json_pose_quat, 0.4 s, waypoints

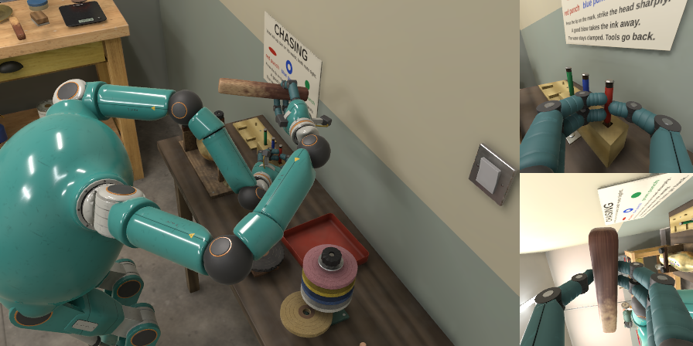R 543 -153 396, 20 98 1, -13 4 -99, 26, tips 0 -23 145, 12 21 146, -12 21 146. L 621 -6 79, 73 68 -8, 69 -73 1, 1, tips 0 11 129, 12 -7 131, -12 -7 130. Base. Camera 3 -1144 1092, 33 69 -64, 90 -43 1
{"right": {"position": [0.543, -0.153, 0.396], "rotation": [0.710, -0.694, 0.117, -0.022], "gripper": 0.026, "thumb": [0.000, -0.023, 0.145], "index": [0.012, 0.021, 0.146], "middle": [-0.012, 0.021, 0.146]}, "left": {"position": [0.621, -0.006, 0.079], "rotation": [0.245, -0.683, -0.276, -0.631], "gripper": 0.001, "thumb": [0.000, 0.011, 0.129], "index": [0.012, -0.007, 0.131], "middle": [-0.012, -0.007, 0.130]}, "base": [0.000, 0.000, 0.000]}

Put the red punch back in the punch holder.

{"right": {"position": [0.543, -0.153, 0.397], "rotation": [0.710, -0.694, 0.118, -0.021], "gripper": 0.011, "thumb": [0.000, 0.006, 0.132], "index": [0.012, -0.004, 0.135], "middle": [-0.012, -0.004, 0.136]}, "left": {"position": [0.620, -0.006, 0.076], "rotation": [0.244, -0.683, -0.276, -0.631], "gripper": 0.000, "thumb": [0.000, -0.002, 0.122], "index": [0.012, 0.005, 0.123], "middle": [-0.012, 0.006, 0.121]}}
